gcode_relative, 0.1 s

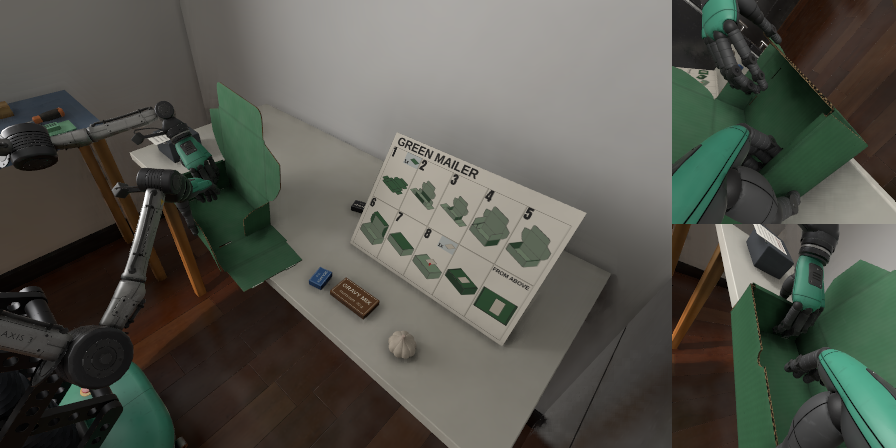R 529 -67 869, 14 -2 -99, 68 73 8, 96, tips 16 -12 123, 21 105 124, 4 106 125, -13 107 122, -28 104 102. L 625 101 829, 16 -3 -99, 13 99 -1, 23, tips 16 -31 123, 21 -69 125, 4 -69 125, -12 -67 121, -27 -66 109. Base. Camera 255 -820 1477, 54 52 -66, 70 -71 1

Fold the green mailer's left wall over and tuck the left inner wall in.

T2 G91 G1 X0.0 Y0.0 Z0.0 A0.0 B0.0 C0.0 S8.0
T2 M100 (thumb) 0.2 -1.2 -0.6
T2 M100 (index) -0.8 1.0 -0.2
T2 M100 (ring) -0.1 1.0 0.2
